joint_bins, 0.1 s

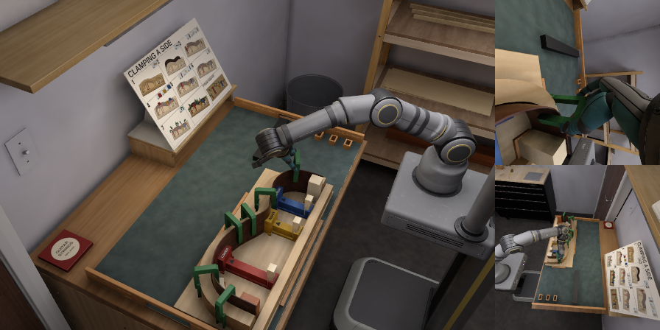R joints -25 55 16 56 -44 107 96, 473 164 144, -46 -22 -86, 41 -91 1, 39, tips 12 5 104, 12 76 105, 5 38 53. Torso joints 590. Base. Camera 158 1141 1105, 32 -65 -69, -90 -44 1

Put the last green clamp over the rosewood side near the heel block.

128 129 128 127 128 128 128 75 128 128 128 128 128 128 128 128 128 128 128 128 128
